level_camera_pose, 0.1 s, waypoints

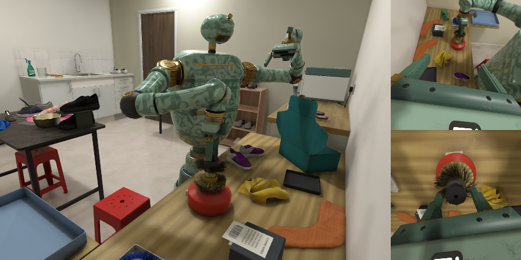R 70 320 709, -1 100 0, 37 0 93, 63. L 382 22 1060, -48 60 -64, -76 8 65, 110. Base. Camera 527, 1 32 95, 100 -3 0
R517580427499600500537500593063 L595505515452560436424508565110 B500500500

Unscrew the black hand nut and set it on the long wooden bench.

R517580427499600500535500594063
